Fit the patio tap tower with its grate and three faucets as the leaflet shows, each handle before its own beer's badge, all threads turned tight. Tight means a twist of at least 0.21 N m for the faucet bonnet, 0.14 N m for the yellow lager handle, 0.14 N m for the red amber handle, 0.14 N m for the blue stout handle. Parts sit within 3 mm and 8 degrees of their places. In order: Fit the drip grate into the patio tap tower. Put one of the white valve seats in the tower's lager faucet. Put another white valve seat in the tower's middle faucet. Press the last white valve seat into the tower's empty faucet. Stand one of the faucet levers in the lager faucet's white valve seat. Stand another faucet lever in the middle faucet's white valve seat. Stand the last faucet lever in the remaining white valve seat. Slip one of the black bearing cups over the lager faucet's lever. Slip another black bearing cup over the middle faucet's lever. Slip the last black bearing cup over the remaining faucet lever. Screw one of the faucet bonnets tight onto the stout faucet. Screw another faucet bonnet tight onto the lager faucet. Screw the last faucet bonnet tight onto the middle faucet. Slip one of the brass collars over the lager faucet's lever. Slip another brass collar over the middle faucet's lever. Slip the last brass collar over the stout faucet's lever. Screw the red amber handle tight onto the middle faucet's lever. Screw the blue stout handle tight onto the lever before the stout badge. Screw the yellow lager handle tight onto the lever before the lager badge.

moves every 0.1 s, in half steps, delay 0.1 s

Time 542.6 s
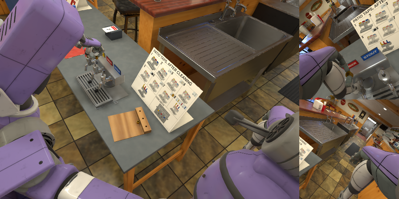C549 R571584302512597519568478570096t515488623i521606624m504606625r488607622e520606257 L440653456504600505430506428004t517467606i519441608m506455564r490458557e347612428

L488528508
hold
hold
hold
L501512502500500500500
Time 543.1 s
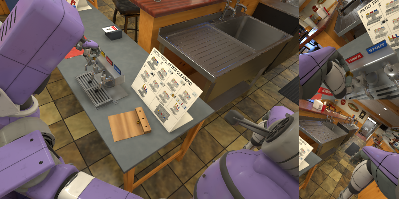C549 R572584302512597519568478570096t515488623i521606624m504606625r488607622e520606257 L437657457502600506435506424004t517467606i519441608m506455564r490458557e345614427

L501524502
L501528502501500498500
L500524500
L499526498
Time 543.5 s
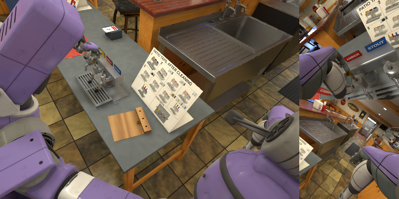C549 R572584302512597519568478570096t515488623i521606624m504606625r488607622e520606257 L437662458503600506435507424004t517467606i519441608m506455564r490458557e345615427

L500532500
L500530500
L500522500
hold
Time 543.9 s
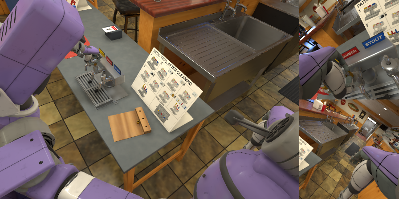C549 R572584302512597519568478570096t515488623i521606624m504606625r488607622e520606257 L437667458503600506435507424004t517467606i519441608m506455564r490458557e345615427

L500504500
hold
hold
Lt500499499i500502499
Lt501500500i500501500
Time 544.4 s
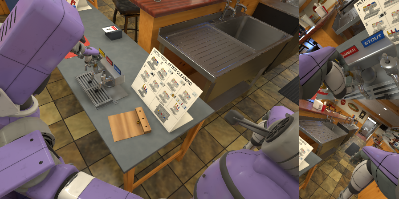C549 R572584302512597519568478570096t515488623i521606624m504606625r488607622e520606257 L437668458503600507435507424004t517467606i518441608m506455564r490458557e345615427

Lt500501500i500499500
L500496500t500502500i500498500
L500480500t500503501
L500464500t500504501i500497500
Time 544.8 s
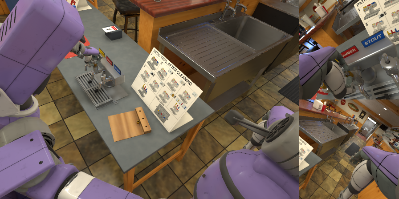C549 R572584302512597519568478570096t515488623i521606624m504606625r488607622e520606257 L437668458503600506435507424007t518469607i518439608m506455564r490458557e345615427

L500454500t499504500i499495500m500501504r500501503
L500454500m500500506r500501505
L500468500t500500499m500501507r500501506
Lm500500505r500501505
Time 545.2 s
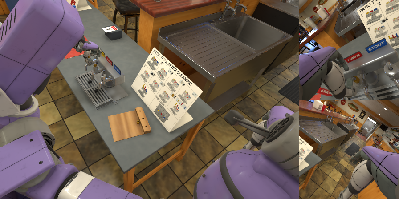C549 R572584302512597519568478570096t515488623i521606624m504606625r488607622e520606257 L437659458503600507435507424014t517473607i517434608m506456569r490459561e344615427

Lm500500504
Lr500500502
L502498499t500502500i500498500
L509480493500506500500
